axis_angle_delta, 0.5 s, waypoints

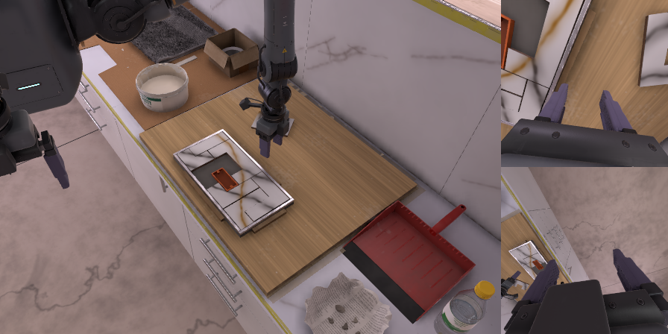R 319 34 485, 0 0 -100, 0 -100 0, 94. L 42 587 79, 0 0 -100, -49 87 0, 54. Base. Camera 804 187 975, -60 26 -76, 40 92 0

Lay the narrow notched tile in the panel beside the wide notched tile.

right position: 0.0 0.0 0.0
left position: -12.1 5.9 -1.3; rotation: 0.00 -0.01 1.00 17.0
base: 0.0 0.0 0.0
